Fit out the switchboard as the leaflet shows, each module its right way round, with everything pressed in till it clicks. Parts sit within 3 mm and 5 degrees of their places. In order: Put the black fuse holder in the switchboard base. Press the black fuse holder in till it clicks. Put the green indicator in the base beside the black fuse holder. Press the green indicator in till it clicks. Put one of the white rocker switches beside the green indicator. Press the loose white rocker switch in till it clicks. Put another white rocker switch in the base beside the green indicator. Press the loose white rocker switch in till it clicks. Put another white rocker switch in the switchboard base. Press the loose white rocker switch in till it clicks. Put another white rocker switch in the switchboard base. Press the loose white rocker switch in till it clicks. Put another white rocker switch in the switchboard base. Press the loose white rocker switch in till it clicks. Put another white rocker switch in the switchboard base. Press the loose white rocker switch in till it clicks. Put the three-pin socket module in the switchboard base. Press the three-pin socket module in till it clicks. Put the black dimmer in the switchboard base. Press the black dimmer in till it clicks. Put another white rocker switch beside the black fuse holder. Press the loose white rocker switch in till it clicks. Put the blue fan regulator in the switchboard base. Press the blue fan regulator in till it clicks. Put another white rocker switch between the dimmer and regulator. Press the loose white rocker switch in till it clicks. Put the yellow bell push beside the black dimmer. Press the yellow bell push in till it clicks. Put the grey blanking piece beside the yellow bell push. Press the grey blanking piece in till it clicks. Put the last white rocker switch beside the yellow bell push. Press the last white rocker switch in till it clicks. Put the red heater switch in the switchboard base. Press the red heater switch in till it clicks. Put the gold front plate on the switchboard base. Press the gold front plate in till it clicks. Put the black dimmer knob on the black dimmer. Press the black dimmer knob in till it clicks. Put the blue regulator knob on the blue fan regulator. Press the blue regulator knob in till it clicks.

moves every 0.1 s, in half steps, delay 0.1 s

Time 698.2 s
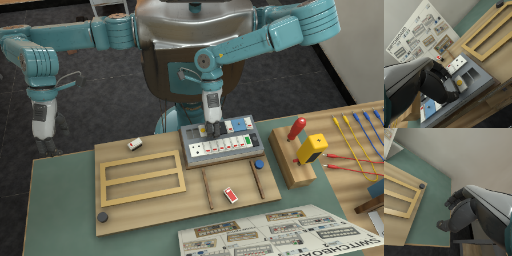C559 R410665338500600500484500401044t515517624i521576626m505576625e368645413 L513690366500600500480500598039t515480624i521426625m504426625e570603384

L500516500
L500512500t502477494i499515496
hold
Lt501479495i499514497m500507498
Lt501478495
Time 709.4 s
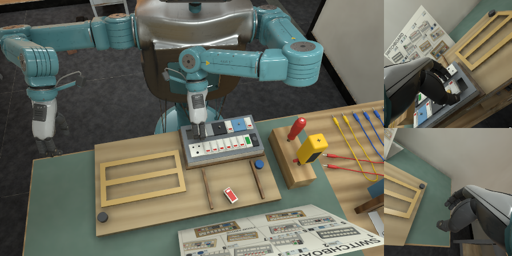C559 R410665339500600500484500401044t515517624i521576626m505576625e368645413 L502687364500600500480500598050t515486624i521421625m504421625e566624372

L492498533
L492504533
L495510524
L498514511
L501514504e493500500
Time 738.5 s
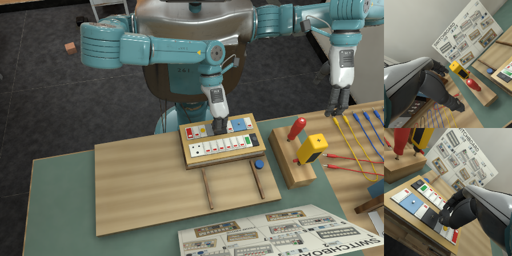C559 R521682366499600500520500402020t515529624i521564625m504564625e451608369 L586644362500600500490500600090t515506625i521401625m504401625e633629430

R504514502t501512497i500491497e508506497 L499500498
R500504500t501509498i500493498m500497499
hold
Rt501510498
R500500500
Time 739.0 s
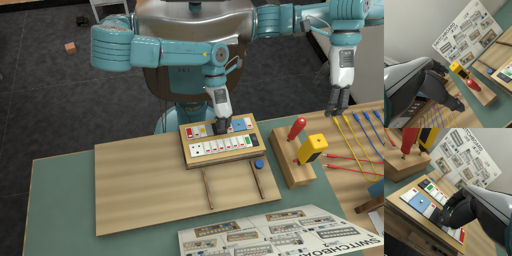C559 R523686368500600500520500402021t515528624i521564625m504564625e454610369 L586644362500600500490500600090t515506625i521401625m504401625e633628430

R500504500
R501508502
R501510502
R500508500
R498508501
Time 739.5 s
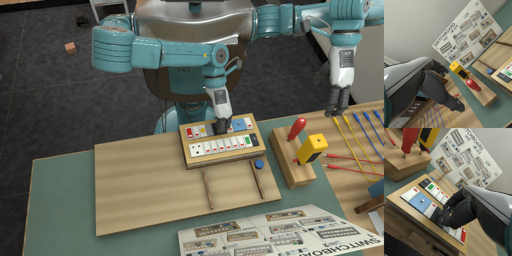C559 R523687368500600500520500402021t515528624i521564625m504564625e455610368 L586644362500600500490500600090t515506625i521401625m504401625e633628430

R498508501
R500510500
R500510500
R500510500
R500508500
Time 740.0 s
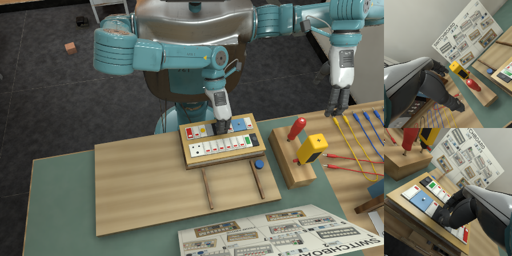C559 R523690368500600500520500402021t515528624i521564625m504564625e456611368 L586644362500600500490500600090t515506625i521401625m504401625e633628430

hold
hold
Rt501508498i499494499
Rt500503500i500498500m500499500
Rt500499500i500501500m500501500
Rt500499500i500501500m500502500
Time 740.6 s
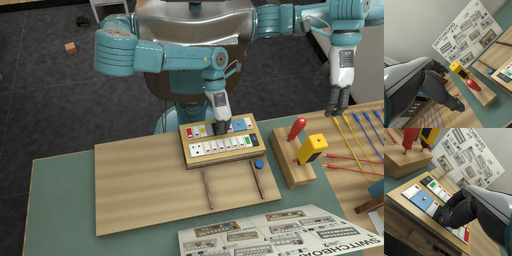C559 R523690368500600500520500402021t515528625i521564626m504564625e456612368 L586644362500600500490500600090t515506625i521401625m504401625e633628430

Rt500498500i500502500m500502500
Rt500498500i500503500m500503500
Rt500497500i500504500m500503500
Ri500503500
hold
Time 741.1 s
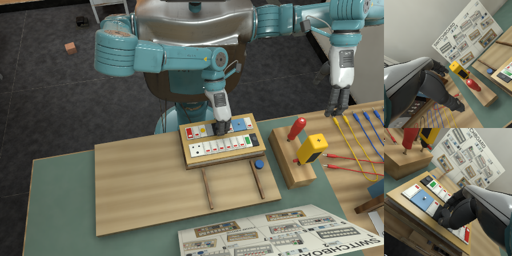C559 R523691368500600500520500402029t515525625i521569626m504568625e456612368 L586644362500600500490500600090t515506625i521401625m504401625e633628430

Rm500501500
hold
R500498500
R500494500
R499484498
R500474500
R498476511
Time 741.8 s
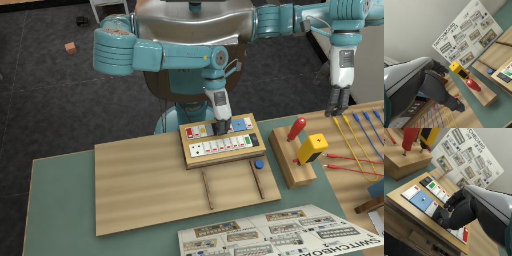C559 R522688368500600500520500402031t515524625i521570626m504570625e455611368 L586644362500600500490500600090t515506625i521401625m504401625e633628430

R496484525
R496496525
R497504520
R498510511e509496506
R498514504e507500502
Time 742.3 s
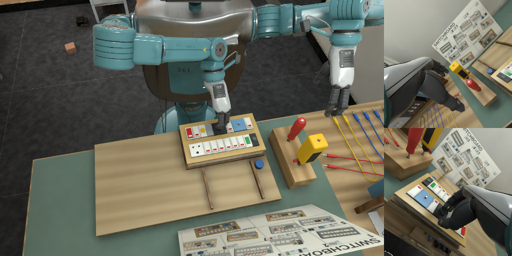C559 R522686373500600500520500402031t515524625i521570626m504570625e456609369 L586644362500600500490500600090t515506625i521401625m504401625e633628430

R500518500e504514492
R500522500e504524485
R498522501m500501501
hold
Ri500502501m500503502
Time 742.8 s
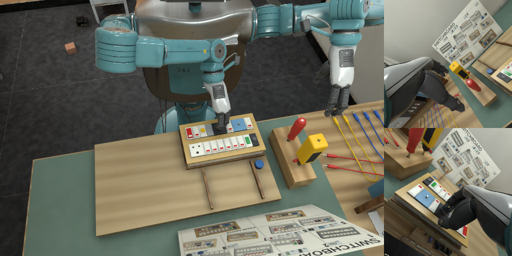C559 R522688373501600498520498402029t515524625i521568625m504568624e457611368 L586644362500600500490500600090t515506625i521401625m504401625e633628430

Ri500503501
hold
R502508499t500498500i500506501m500506503
R505490494506498501500i500507501m500507503
R525480474504492499500t500495499i500510500m500510502
R551480444503486500500t500491500i500510500m500512500
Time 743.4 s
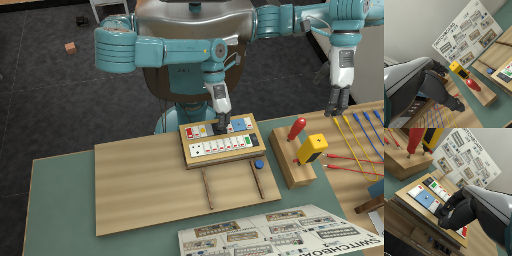C559 R523686372500600499521499402037t515522625i521574626m504574627e456611368 L586644362500600500490500600090t515506625i521401625m504401625e633629430

R574488422501480502500t500486500i500512500m500512499e513540480
R584496409500478500500t500483500i500514500m500514499e522578466
R586502405499476498500t500487500m500510499e528608461
R585504403499476498500e538602474
R581510409499478498500e545570494
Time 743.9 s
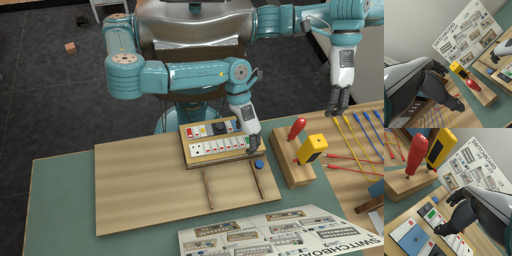C559 R542684351499600501538501408073t515503625i521591626m504591626e460625362 L586644362500600500490500600090t515506625i521401625m504401625e632629430

R577514417499480498500e553546508
R560522437499484498500
R534532465498490497500
R514532485e510534497
hold
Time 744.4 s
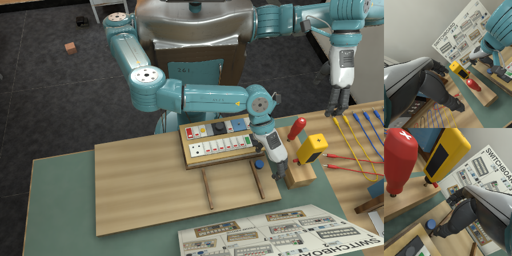C559 R557690335499600501551501414075t515502625i521592626m504592625e471638363 L586644362500600500490500600090t515506625i521401625m504401625e633628430

hold
R501500502
hold
hold
hold
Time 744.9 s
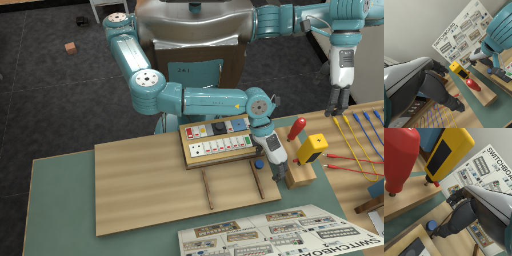C559 R557691334500600500551500414075t515502625i521592626m504592625e471641362 L586644362500600500490500600090t515506625i521401625m504401625e633629430

R500514500
R500528497e503526498
R500538497e503538498
R502538499e502534499
R500536500
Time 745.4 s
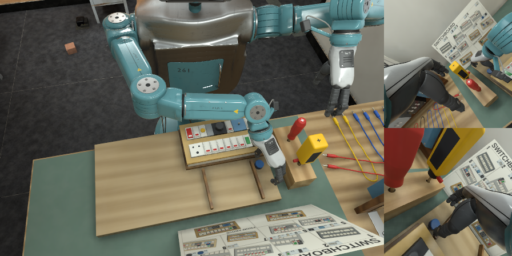C559 R557697334500600500551500414075t515502625i521592626m504592625e471645362 L586644362500600500490500600090t515506625i521401625m504401625e633628430

R500530500
R500520500
R500510500
hold
hold
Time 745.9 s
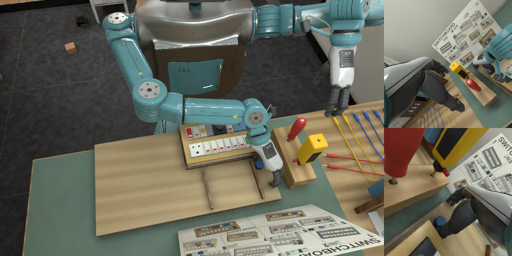C559 R557702334500600500551500414076t515501625i521592626m504592625e471650362 L586644362500600500490500600090t515506625i521401625m504401625e633628430

Rt501502500i500498500m500497500
Rt501508500i500492500m500492500
Rt500511500i500489500m500488500
Rt500511500i500489500m500488500
Rt500510500i500490500m500493500
Rt500503500i500495500m500495500
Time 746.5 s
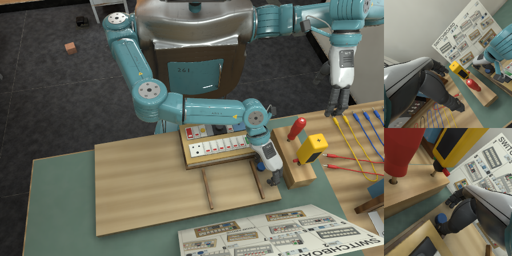C559 R557702334500600500551500414056t515511625i521582626m504581625e471650362 L586644362500600500490500600090t515506625i521401625m504401625e633628430

Rt500502500i500496500m500496500
Rt500503500
Rt500502500i500497500m500499500
Rt500507499i500495499m500498499
Rt500501500i500499500m500499500
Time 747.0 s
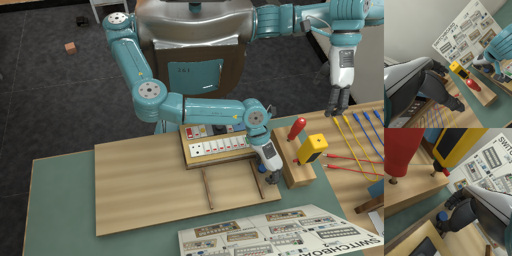C559 R557702334500600500551500414043t515517625i521575626m504575625e471650362 L586644362500600500490500600090t515506625i521401625m504401625e633628430

Ri500502500m500501500
Rm500501500
hold
hold
R499502506
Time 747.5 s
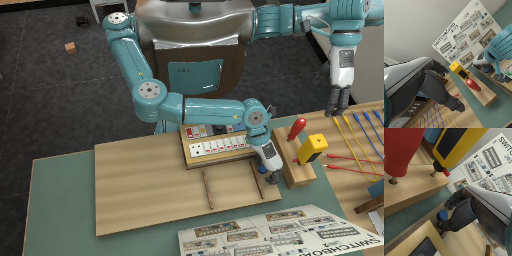C559 R557702334500600500551500414042t515518625i521575625m504575625e471650362 L586644362500600500490500600090t515506625i521401625m504401625e633628430

R499502508t500504500i500497500m500498500
Rt500509500i500492500m500492500
R498502501t500513500i500488500m500489500
Rt500508500i500492500m500492500
Rt500505499i500497499m500499500
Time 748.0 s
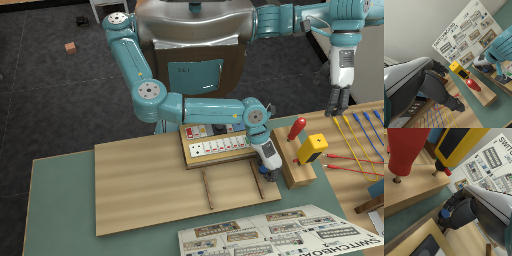C559 R557703335500600500551500414024t515527625i521567626m504567625e471650362 L586644362500600500490500600090t515506625i521401625m504401625e633628430

Rt501509497i500495498m500499499
Rt501514495i499491497m500497498
hold
Rt501511497i499490497
hold
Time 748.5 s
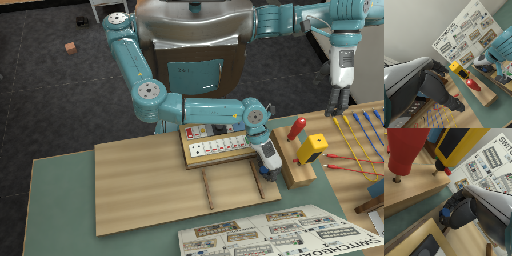C559 R557703335500600500551500414021t515530623i521566625m504566624e471650362 L586644362500600500490500600090t515506625i521401625m504401625e633628430

hold
R500476500
R500448500
R498418504
R492404516
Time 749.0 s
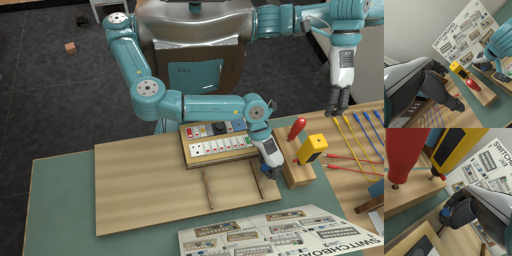C559 R557696335500600500551500414021t515530624i521566625m504566624e471648362 L586644362500600500490500600090t515506625i521401625m504401625e633628430

R476418551500504500500e478446497
R457448585501506502500e468452494
R445476606501508502500e465464494
R444492612500508500500e472460499
R445504606501508502500e480460503
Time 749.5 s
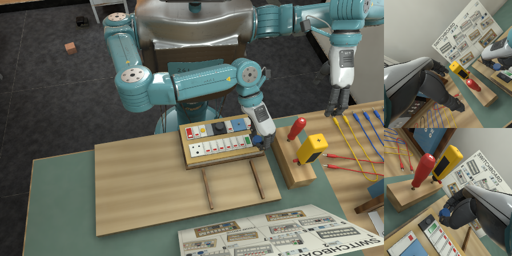C559 R548681354501600500547499412021t515530624i521566625m504566624e464636361 L586644362500600500490500600090t515506625i521401625m504401625e633629430

R451512594501506502500e491472504
R467522565501504502500e501496502
R482530536
R494524515
hold
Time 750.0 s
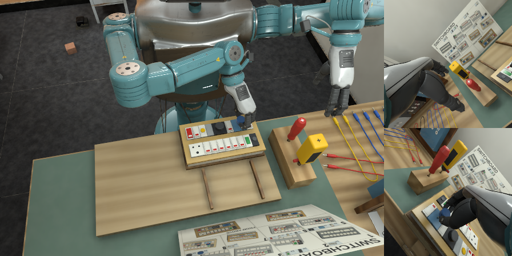C559 R539685371500600499543499410021t515530624i521566625m504566624e462631361 L586644362500600500490500600090t515506625i521401625m504401625e633629430

R498502501501500502500
R500500500
hold
R501502502
R500508503
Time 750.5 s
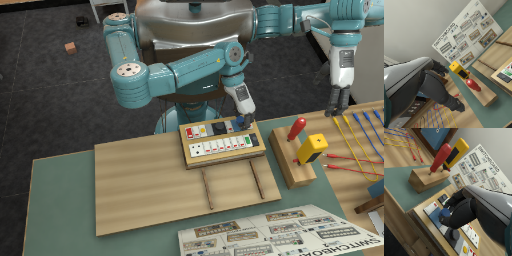C559 R539686371500600500543500410021t515530624i521566625m504566624e462632361 L586644362500600500490500600090t515506625i521401625m504401625e633629430

R500512503
R500510503
R501508502
R500508500
R500508500
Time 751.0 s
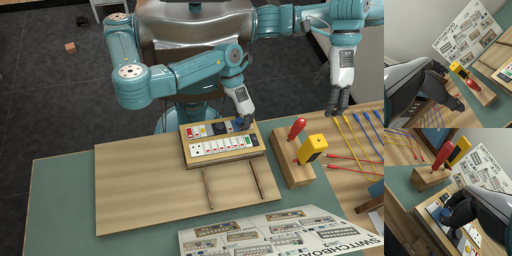C559 R539688372500600500543500410021t515530624i521566625m504566624e463633361 L586644362500600500490500600090t515506625i521401625m504401625e633629430

R500510500
R500510500
R500510500
R500506500
hold
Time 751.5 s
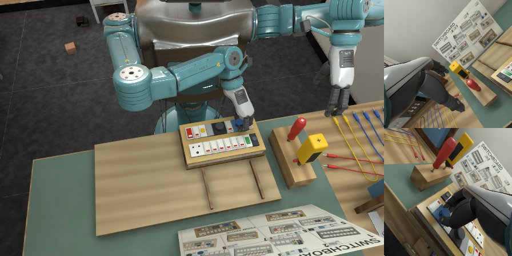C559 R539691372500600500543500410021t515530624i521566625m504566624e463634361 L586644362500600500490500600090t515506625i521401625m504401625e633629430

hold
Rt500506499i500495499m500499500
Rt500501500i500499500m500499500
Rt500499500i500501500m500501500
Rt500499500i500502500m500502500
Rt500499500i500502500
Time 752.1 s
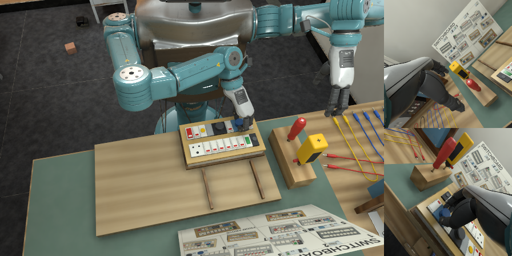C559 R539691372500600500543500410024t515528624i521567625m504566624e463635361 L586644362500600500490500600090t515506625i521401625m504401625e633629430

Rm500502500
Rm500501500
Rm500499500
R500498500t500498500m500499500
Rt500497500m500501500
R500490500i500501500m500502501
R500478500
R496472505t501499500
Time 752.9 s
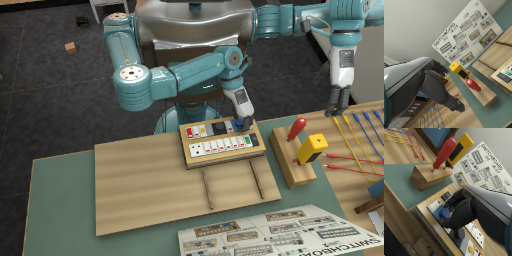C559 R539690372500600500543500410028t515525624i521569625m504569624e463634361 L586644362500600500490500600090t515506625i521401625m504401625e633629430

R492478516
R491490522
R492500519
R494508512
R496512505
